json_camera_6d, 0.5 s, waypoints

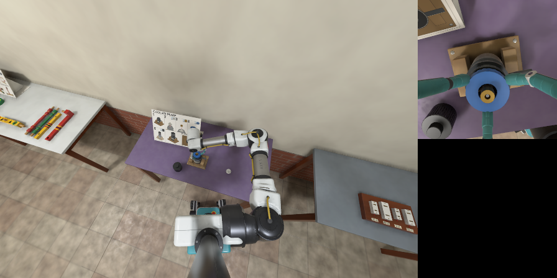R -93 117 1153, 0 48 88, 54 74 -40, 52, tips 0 -32 199, 28 16 199, -28 16 199. Base. Camera 1216, 0 -48 -88
{"arm": {"position": [-0.093, 0.117, 1.153], "rotation": [0.841, -0.475, 0.257, 0.541, 0.739, -0.403], "gripper": 0.052, "thumb": [0.000, -0.032, 0.199], "index": [0.028, 0.016, 0.199], "middle": [-0.028, 0.016, 0.199]}, "base": [0.000, 0.000, 0.000]}

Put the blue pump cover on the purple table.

{"arm": {"position": [-0.093, 0.116, 1.150], "rotation": [0.167, -0.866, 0.472, 0.986, 0.146, -0.081], "gripper": 0.037, "thumb": [0.000, -0.004, 0.190], "index": [-0.005, -0.005, 0.186], "middle": [0.006, -0.004, 0.186]}, "base": [0.000, 0.000, 0.000]}
